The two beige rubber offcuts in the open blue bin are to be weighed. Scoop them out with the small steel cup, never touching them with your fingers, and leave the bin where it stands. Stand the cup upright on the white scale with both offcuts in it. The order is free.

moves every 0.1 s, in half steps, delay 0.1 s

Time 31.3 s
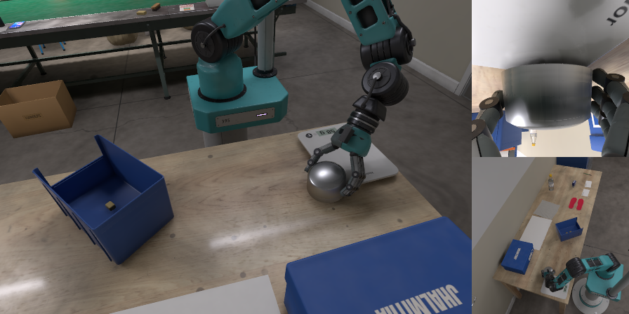C541 R546616361452577458566500425083t500448622i519546623m500546623r481547623

Rr500495500
Rr500495500
Rr500495500
Rr500495500
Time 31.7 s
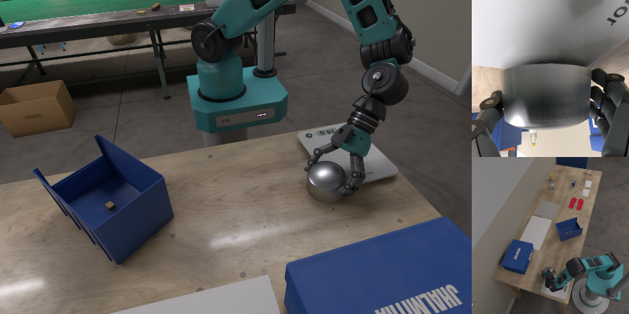C541 R546615361452577458566500425083t500447622i519546623m500545623r481541623

Rt500502500i500499500m500499500r500500499
Rt500510501i500496501m500496501r500498500
Rt500516501i500493501m500493501r500496500
Rt500519500i500491500m500491500r500492500
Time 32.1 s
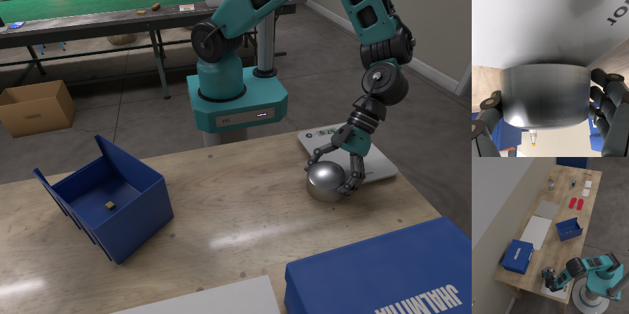C541 R546616361452577458566500425082t500448622i519545623m500544623r481540623

R497490501i500491500m500491500r500491500
R493464501t500517500i500490500m500490500r500490500
R481438498500502500500
R462422497502510496500
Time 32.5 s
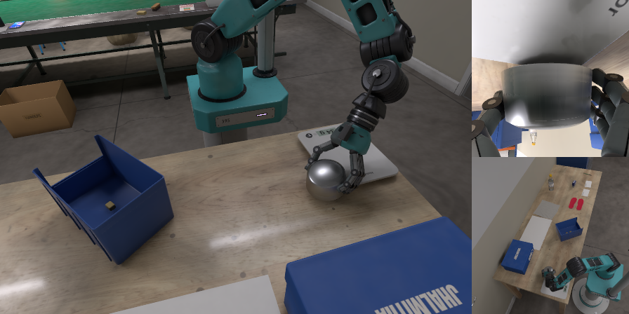C541 R545613361452577458566500425079t500450621i519545623m500544623r481540623

R441418496505518493500
R425424496508526491500
R415434496510530487500
R408444495510532482500
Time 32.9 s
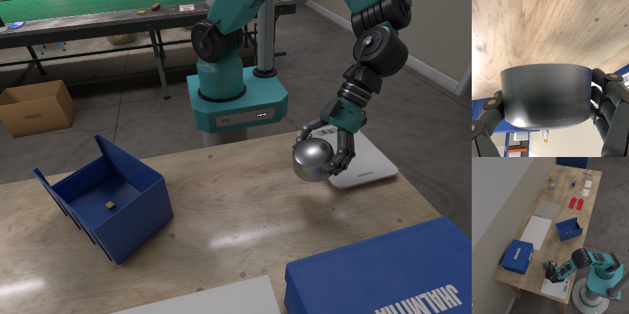C541 R536598361451579464559500419079t500450621i519544623m500544623r481540623

R402450494510532482500
R400456494510532482500
R398460495508532482500
R398464495506532481500
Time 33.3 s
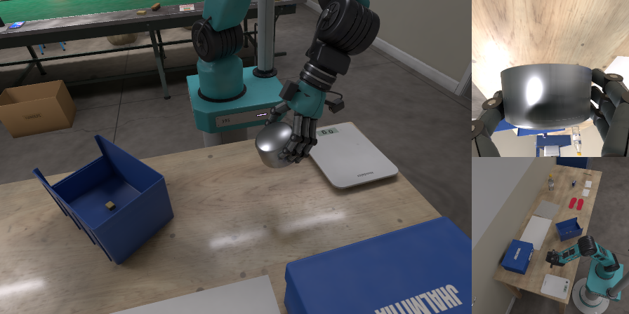C541 R517587360455587481539500408079t500450621i519544623m500544623r481540623

R398466495504532482500
R396470494504532482500
R393474495504532480500
R393476495502532479500
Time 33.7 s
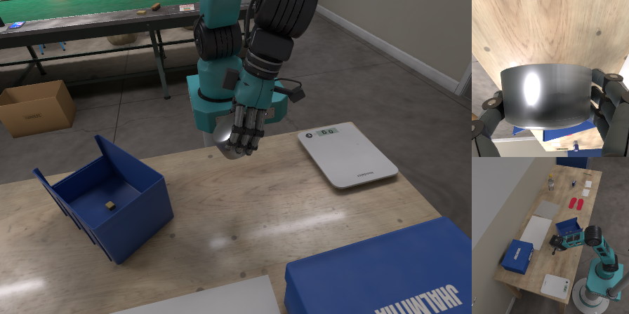C541 R493580360466594495514500401079t500450621i519544623m500544623r481540623

R393478495500532480500
R393480495499532482500
R391482496497532481500
R392484497495532481500
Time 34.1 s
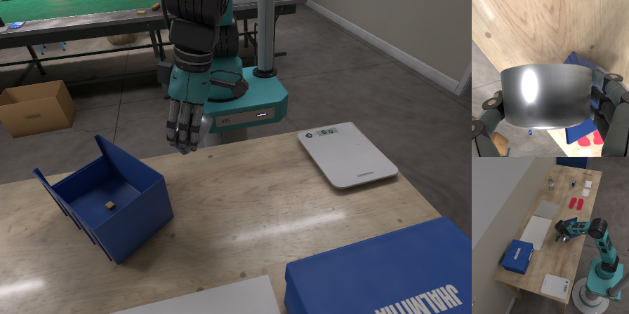C541 R471575359479598502491500400079t500450621i519544623m500544623r481540623

R390486498495532481500
R392490497495530481500
R391492496493530482500
R392494497493532482500
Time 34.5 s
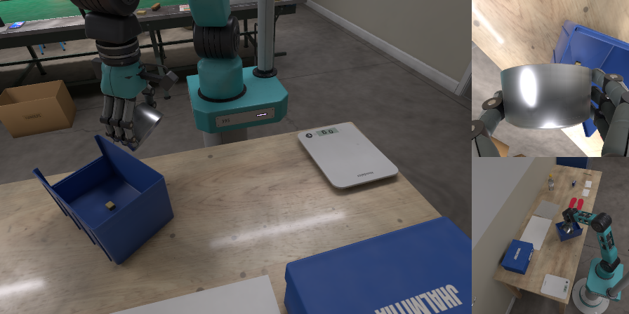C541 R449572358494600502469500405079t500450621i519544623m500544623r481540623

R392496499493532482500
R392500499490532483500
R400506498489530484500
R422512499492524488500
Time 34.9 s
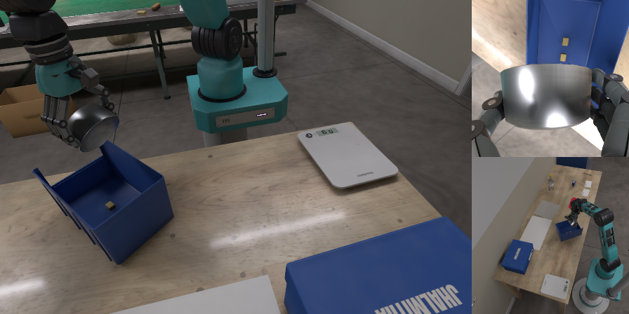C541 R427571358507600496448500415079t500450621i519544623m500544623r481540623

R450514500495516491500
R478508501
R494502499498502499500
hold
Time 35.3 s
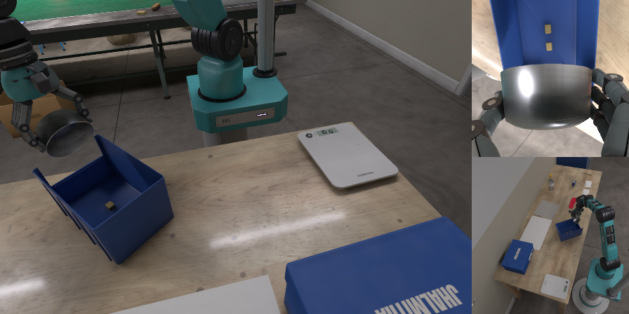C541 R415574358512599491438500422079t500450621i519544623m500544623r481540623

hold
R505528498494498493500
R511556496489498486500
R508580497485498480500
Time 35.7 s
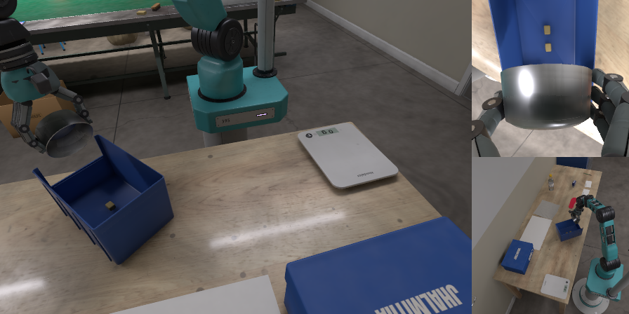C541 R415574358513599490438500422079t500450621i519544623m500544623r481540623

R505588498484498478500
R498596504484500478500
R495594507483500479500
R493584506486500483500
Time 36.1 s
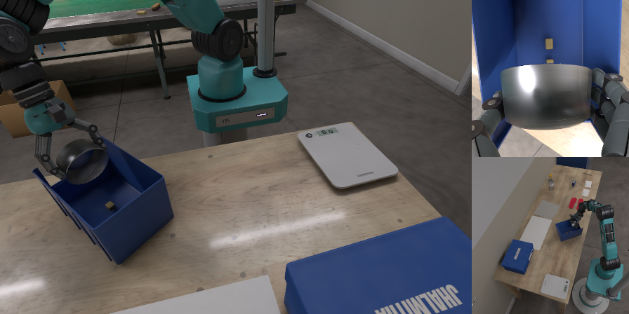C541 R417593357528593478439500421079t500450621i519544623m500544623r481540623

R495572502489500484500
R499550502490500487500
R502532501490500487500
R505518498486500483500
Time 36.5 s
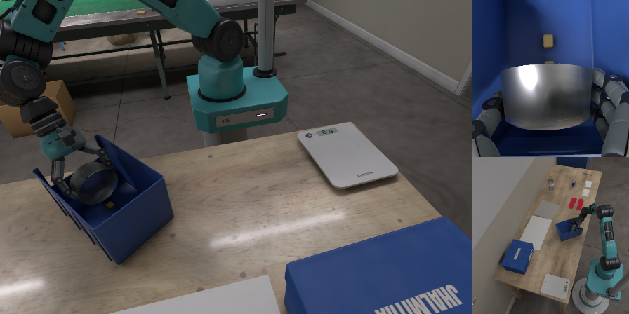C541 R416608357539587470439500421079t500450621i519544623m500544623r481540623

R507514494484500478500
R504512495484500478500
R503512497487500484500t500514501i500493500m500493500r500493500
R503508499491500490500t500505501i500498500m500498500r500498500
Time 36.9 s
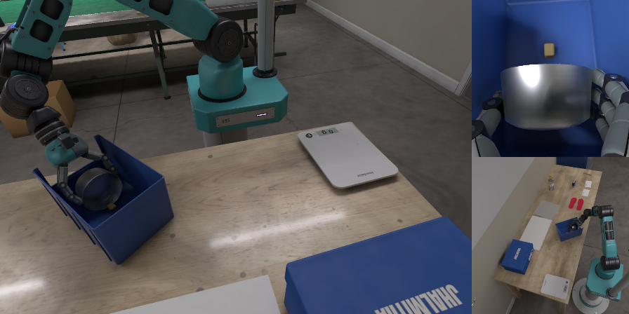C541 R418611356550577462439500421079t500450621i519544623m500544623r481540623

Rt500499500i500501500m500501500r500501500
hold
Rt500499500i500501500m500501500r500501500
Ri500501500m500501500r500501500
Rt500497500i500503500m500503500r500503500
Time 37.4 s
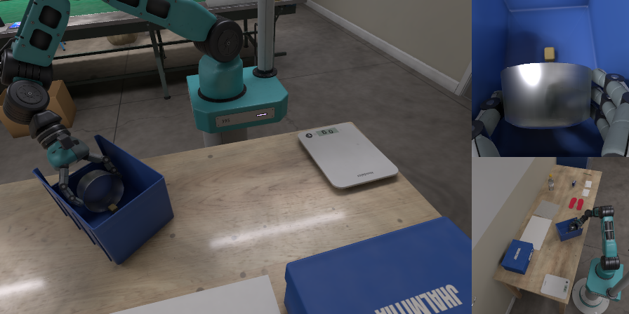C541 R418612356554574459439500421083t500448621i519546623m500545623r481541623

Rt500495500i500506500m500506500r500508500
Rt500495500i500508500m500508500r500512500
Rt500498500i500505500m500506500
Rt500501500
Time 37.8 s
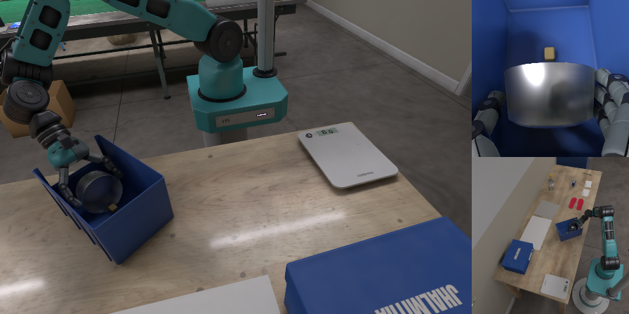C541 R418612356554574459439500421092t500444621i519551623m500551623r481548623

hold
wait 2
R500500500501500503500
R500498500510502513500
R503498499520502524500
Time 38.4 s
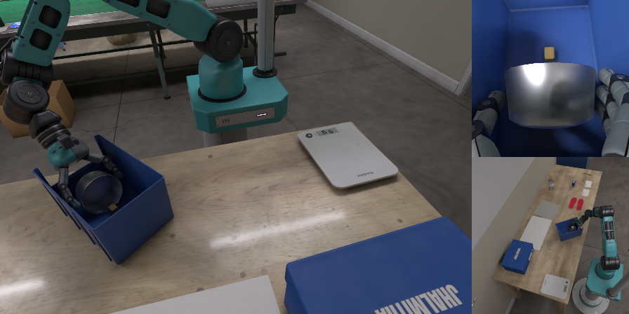C541 R418612356553574459439500421094t500445621i519553623m500554623r481554623

R507498499524502530500
R506498501523502532500
R504498500523502532500
R504498500524500530500
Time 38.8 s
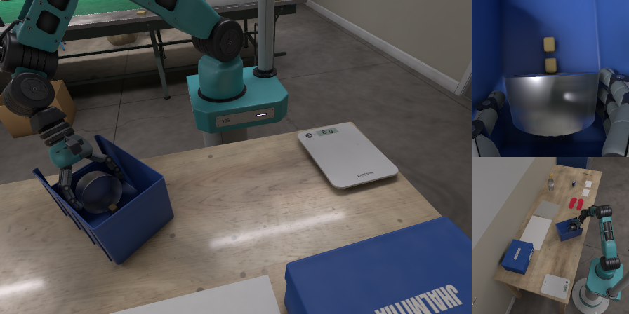C541 R418612356537588470438500422094t500445621i519553623m500554623r481554623

R503500499515500520500
hold
hold
hold
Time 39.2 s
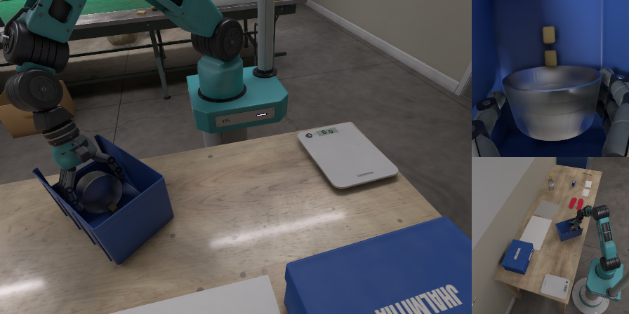C541 R419612357524595480438500422094t500445621i519553623m500554623r481554623

R501500498
R499500497t500504500i500498500m500498500r500498500
Rt500507500i500495500m500495500r500495500
Ri500495500r500495500
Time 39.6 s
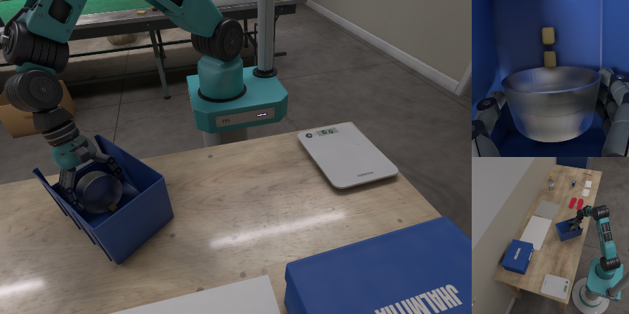C541 R419612356524595480438500422091t500447621i519552623m500553623r481553623

Ri500495500m500495500r500495500
Ri500494500m500495500r500495500
Rt500497500i500499500m500495500r500495500
Rm500495500r500495500
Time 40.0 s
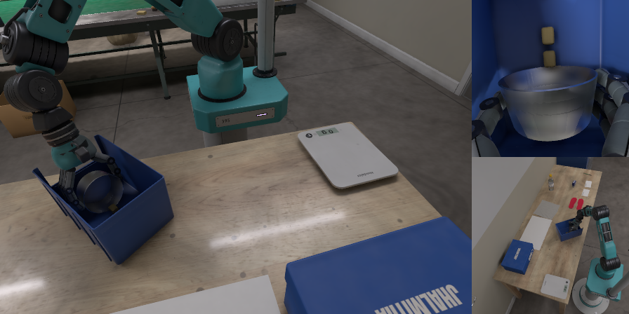C541 R418612356524595480438500422083t500450621i519548623m500547623r481547623

Rm500501500r500495500
Rm500501500r500495500
Rr500494500
Rt500509501i500496500m500496500r500497500
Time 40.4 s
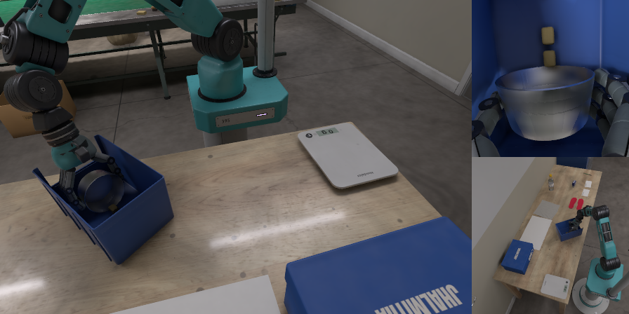C541 R418612356524595480438500422085t500447621i519548623m500546623r481542623

Rt500523501i500489501m500489500r500492500
Rt500535498i500483501m500483500r500486500
Rt500536496i500482500m500482500r500482499
Rt500536496i500480500m500480500r500480499
hold
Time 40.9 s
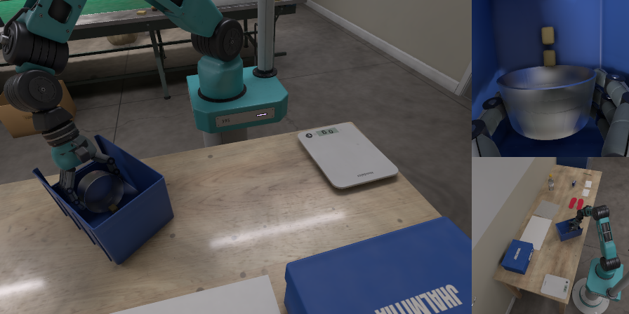C541 R418612356524595480438500422078t500451622i519546623m500544623r481542623

hold
Rm500481499
hold
R503500499
R508500492502500501500
R514498482
R526498474
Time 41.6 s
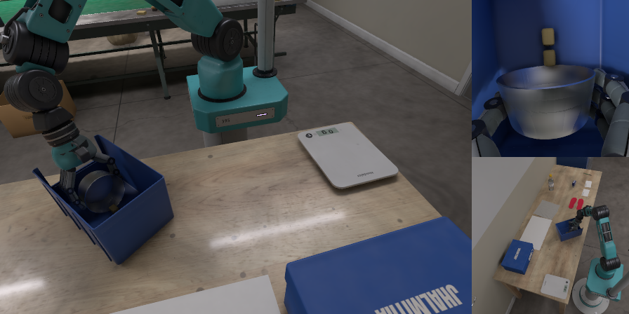C541 R419612356524595481438500422078t500451622i519546623m500544623r481541623

R536498468
R541500466
R543500466
R543500466
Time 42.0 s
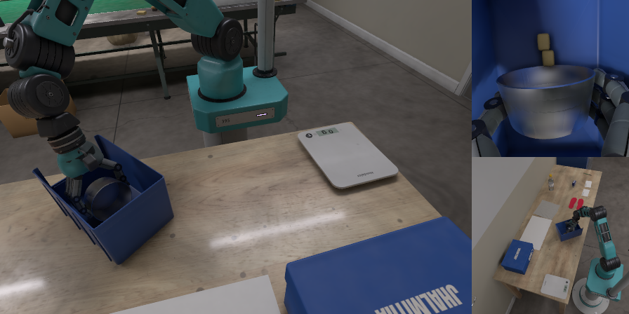C541 R426612350524595481438500422078t500451622i519545623m500544623r481541623

R540500467
R530500476
R519500486
R510500491
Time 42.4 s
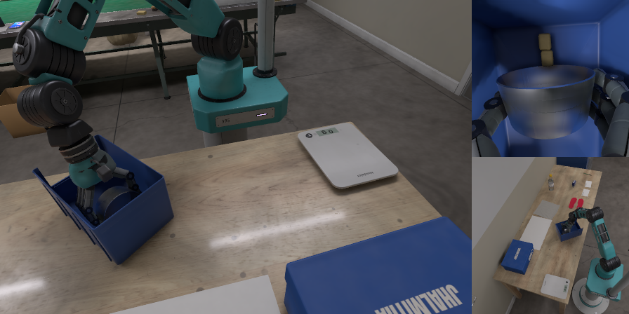C541 R433612344524595481438500422078t500451622i519545623m500544623r481541623

R510500491
hold
R503498499
R500490500502500501500
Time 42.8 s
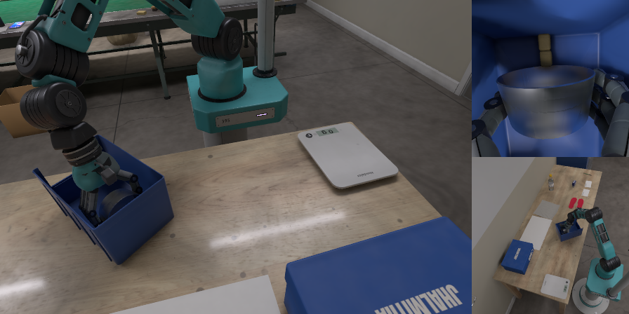C541 R436612342524595481438500422078t500451622i519545623m500544623r481541623

R500482500503500503500
R501478498504500506500
R506478496506500507500
R508488492
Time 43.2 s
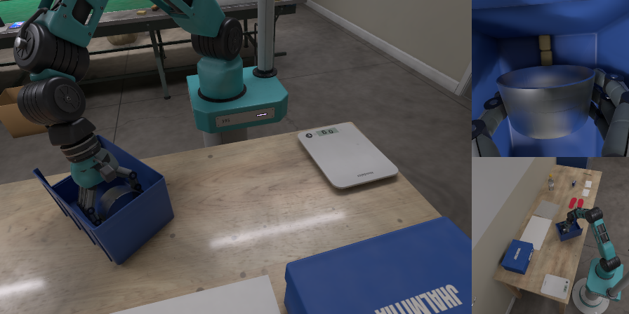C541 R436609342522596483438500422078t500451622i519545623m500543623r481541623

R508498492
R503508497
R503510499
hold
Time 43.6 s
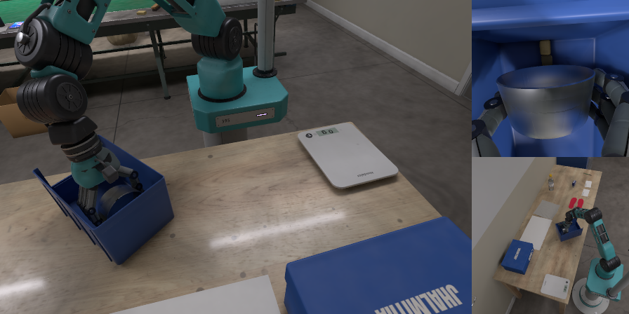C541 R437608340520597484438500422078t500451622i519545623m500543623r481541623

R499502502
R493502506
R487502510
R484504513
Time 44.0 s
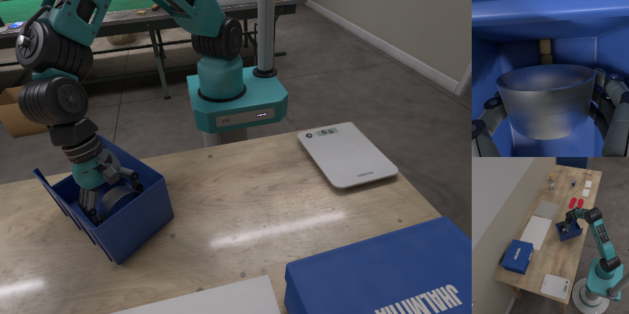C541 R436609341520597484438500422078t500451622i519545623m500543623r481541623

R485508513
R486512511499500497500
R487512510495500496500
R490508509
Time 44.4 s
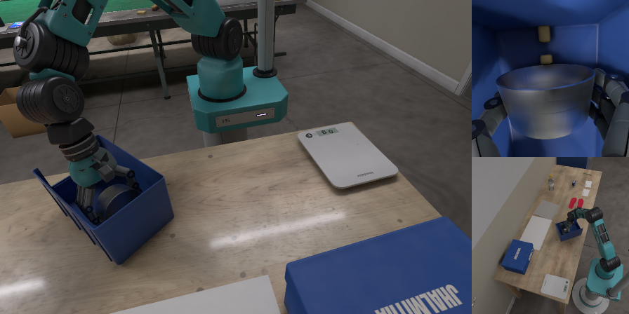C541 R434610343521596484438500422078t500451622i519545623m500543623r481540623

hold
hold
hold
R506500496502500501500
R514502493505500504500
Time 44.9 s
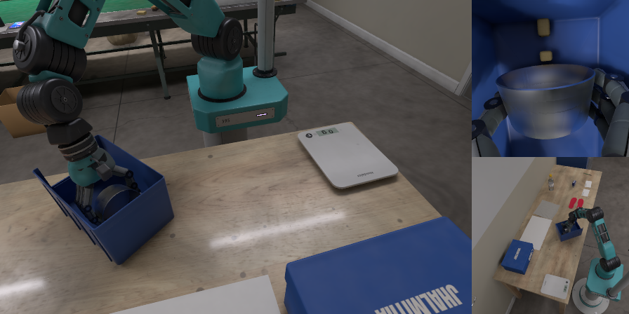C541 R432611344522596482437500422078t500451622i519545623m500543623r481540623

R517502490
R515500491
R507500494
hold
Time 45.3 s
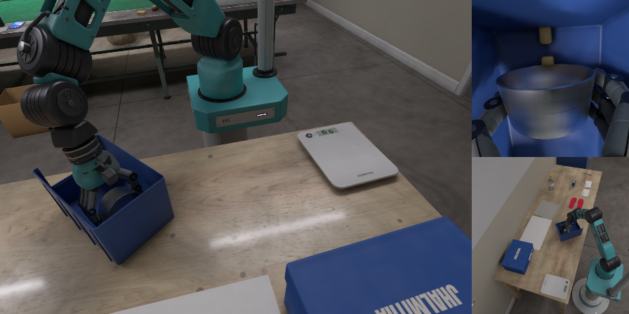C541 R435612343520597484437500422078t500451622i519545623m500543623r481540623

R497492501498500499500
R497482503497500497500
R499480502
R501484498
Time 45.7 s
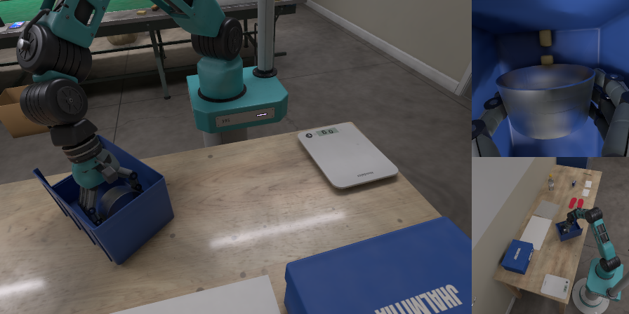C541 R435610343521596483437500422078t500451622i519545623m500543623r481540623

R506488496
R509492493
R512496492
R510496491
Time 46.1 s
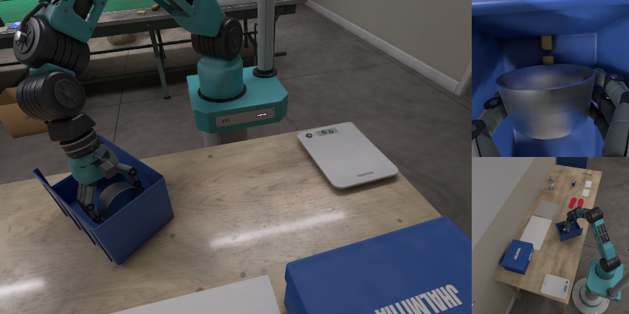C541 R436608342522596483437500422078t500451622i519545623m500543623r481540623

hold
hold
R491504505
R484510511
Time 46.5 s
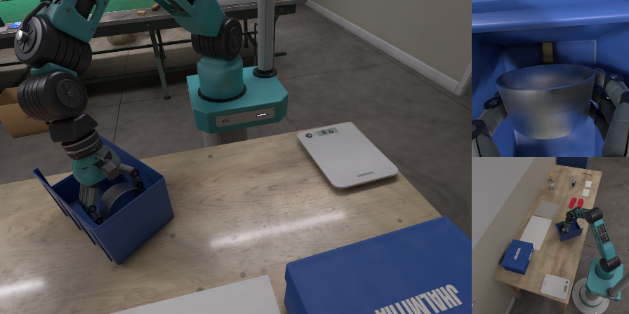C541 R438607341522596483437500422078t500451622i519545623m500543623r481540623

R484516513501500503500
R490520509503500503500
R496520505
R499516502
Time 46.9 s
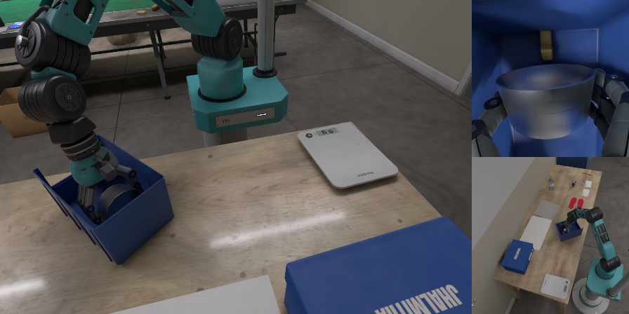C541 R435609343521596483437500422078t500451622i519545623m500543623r481540623

R500510500
R500504500
hold
hold
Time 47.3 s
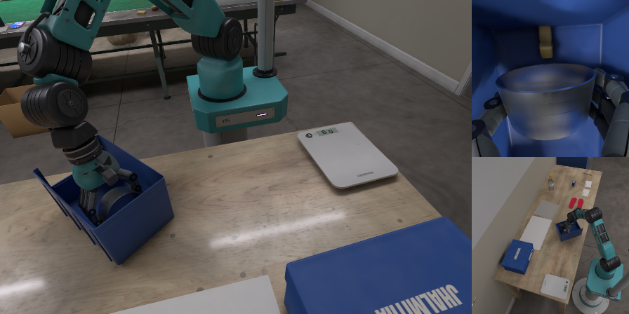C541 R434612343520597484438500422078t500451622i519545623m500543623r481540623

R509502495
R516500487
R519500486
R516502489
R512502492
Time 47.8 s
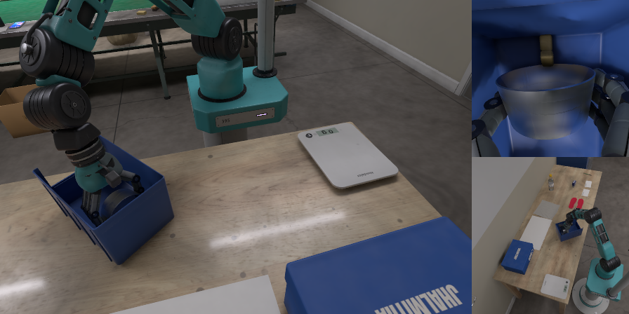C541 R437612341520597484438500422078t500451622i519545623m500543623r481540623

R511502490
R511500490
R510500491
R507502494
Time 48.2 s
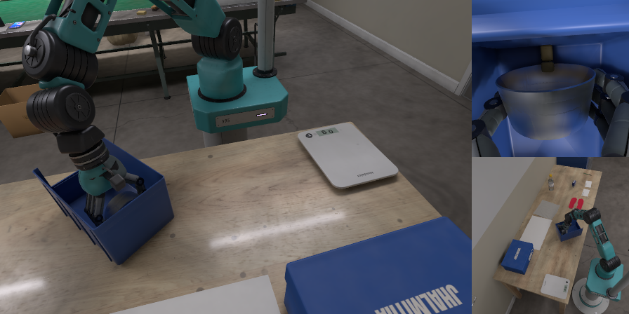C541 R439612339520597484437500422078t500451622i519545623m500543623r481540623

R503500499498500499500
R494496504490500489500
R487490510482500477500
R484486511478500471500
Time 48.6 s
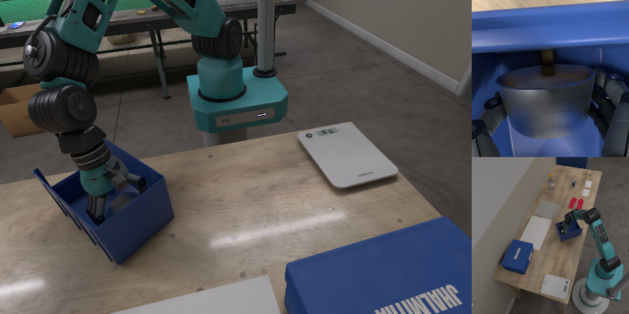C541 R440612339521596483438500422078t500451622i519545623m500543623r481540623

R487486510478500471500
R488488508477500473500
R488490508477500473500
R491490507478500471500
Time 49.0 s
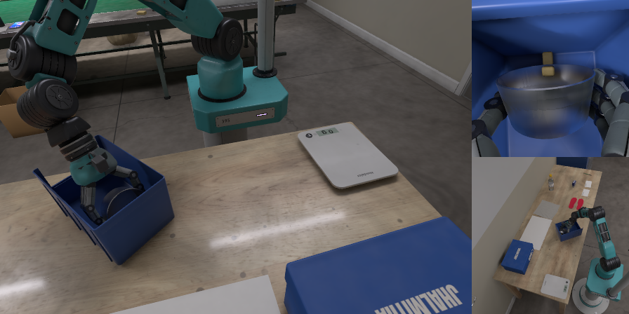C541 R437609341541585467438500422078t500451622i519545623m500543623r481540623

R489490506480502472500
R488490508479500473500
R488490508477500473500
R490490509478500471500
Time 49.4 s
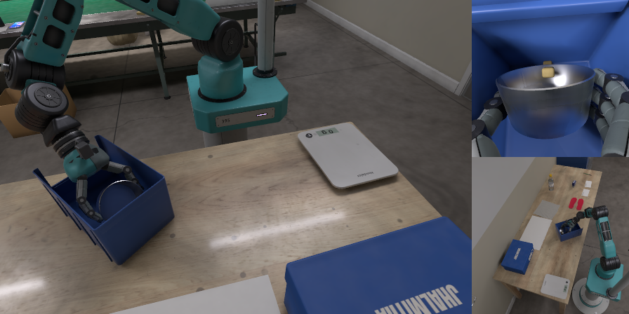C541 R436607342556569455437500422078t500451622i519545623m500543623r481540623

R491490507479500473500
R494494504487500484500
hold
R503500497509500510500
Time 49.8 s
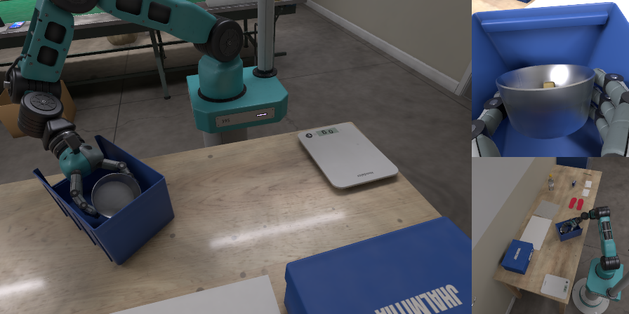C541 R434605343566553447437500422078t500451622i519545623m500543623r481540623

R507500494516500522500
R509498493521500527500
R508498492523500527500
R508498492523500527500
